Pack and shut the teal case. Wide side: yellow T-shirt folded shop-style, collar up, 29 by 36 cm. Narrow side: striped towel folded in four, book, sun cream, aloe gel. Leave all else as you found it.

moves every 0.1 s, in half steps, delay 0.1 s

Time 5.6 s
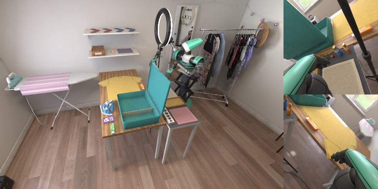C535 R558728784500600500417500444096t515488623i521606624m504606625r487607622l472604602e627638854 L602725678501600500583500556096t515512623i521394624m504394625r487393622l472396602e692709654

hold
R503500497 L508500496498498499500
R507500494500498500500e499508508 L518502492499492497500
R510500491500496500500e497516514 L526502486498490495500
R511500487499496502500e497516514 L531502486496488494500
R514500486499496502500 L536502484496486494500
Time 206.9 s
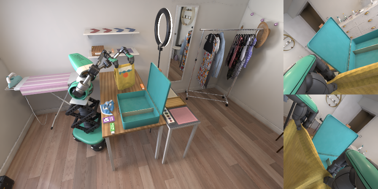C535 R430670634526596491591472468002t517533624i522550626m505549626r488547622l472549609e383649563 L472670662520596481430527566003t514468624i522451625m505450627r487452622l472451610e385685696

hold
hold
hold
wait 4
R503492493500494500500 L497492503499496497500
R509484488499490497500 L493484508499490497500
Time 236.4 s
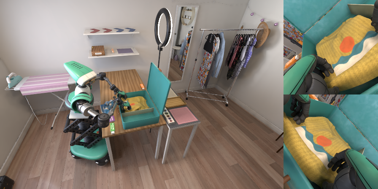C535 R461765544503600502578496562035t515522624i521572625m504571625r488571621l472573609e428706443 L447765592503600501403503476035t515478624i521428625m504429625r487429622l473427609e372715656

R503498499 L503498499e503492499
R502498501 L502498501
hold
R500500500
hold
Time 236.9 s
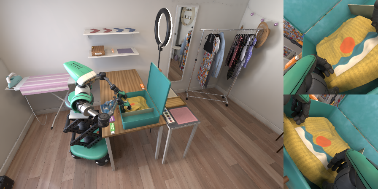C535 R462765544503600502578496562034t515522624i521571625m504571625r488572622l472573609e428706444 L448764592503600501403503476034t515478624i521429625m504429625r487429622l473426609e372714656

hold
hold
L500500500
hold
R500498500
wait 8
R500484500 L500484500
R500466500499500502500 L502466501
R500450500499502502500 L501448503499500502500
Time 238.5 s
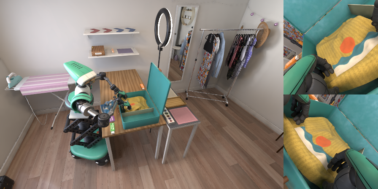C535 R462763544503600502578496562034t515522624i521571625m504571625r488572622l472573609e428706443 L448763592503600501403503476034t515478624i521429625m504429625r487429622l473426609e372714656

R503440499499502504500 L499440502499500504500
R501436498496502505500 L501436503498500506500
R501436498496504505500e504468506 L499438504500500506500
R500438496495506507500 L496438505499500508500
R497440490495508509500 L493440506498502512500e504468501
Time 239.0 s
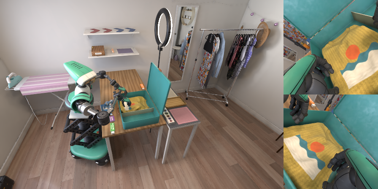C535 R463748544500600500580500560034t515522624i521571625m504571625r488572622l472573609e428699444 L448748593500600500403500476034t515478624i521429625m504429625r487429622l473426609e373708656

R496440488491510512500 L493440508497502514500
R495440485491512514500 L489440511496502516500
R494440483490514515500 L485442512496502518500
R492444480489514517500 L483444511496502518500
R494454483490512515500 L486452510496504518500
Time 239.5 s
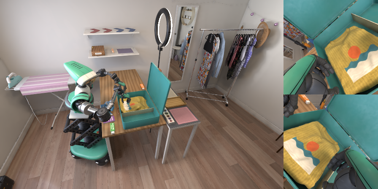C535 R461731540488599493585514551034t515522624i521571625m504571625r488572622l472573609e429692447 L445731595486599497404486477034t515478624i521429625m504429625r487429622l473426609e375701656

R494466487493512512500 L488466508497504514500
R496480492e500484506 L492482504499502508500
hold
hold
L500500500
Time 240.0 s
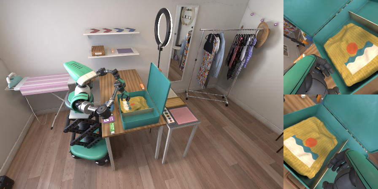C535 R460723537478597490587524543034t515522624i521571625m504571625r488572622l472573609e430688449 L442724597476597495405476480034t515478624i521429625m504429625r487429622l473426609e376698655

hold
hold
B497500500
B487500500
B473500500
B459500500
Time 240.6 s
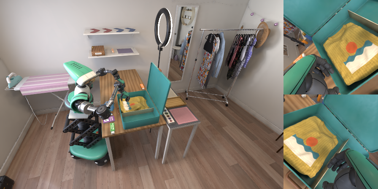C535 R458724536478597490587524543034t515522624i521571625m504571625r488572622l472573609e428688448 L440724596476597495405475480034t515478624i521429625m504429625r487429622l473426609e374698654

B449501501
B442501501
B440501500
B442501500
B447501501
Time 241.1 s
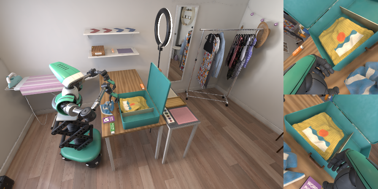C535 R427723528479597490587524543034t515522624i521571625m504571625r488572622l472573609e401688441 L410723588477597495405476480034t515478624i521429625m504429625r487429622l473426609e347698647

B455500501
B466500500
R506502502499500502500 B479500500
hold
hold
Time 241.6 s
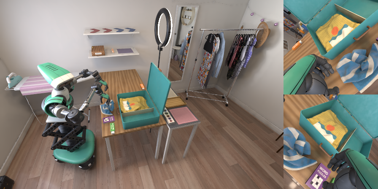C535 R408723523479597490587524543034t515522624i521571625m504571625r488572622l472573609e380688435 L390723583477597495405477479034t515478624i521429625m504429625r487429622l473426609e325698641

hold
hold
hold
hold
hold
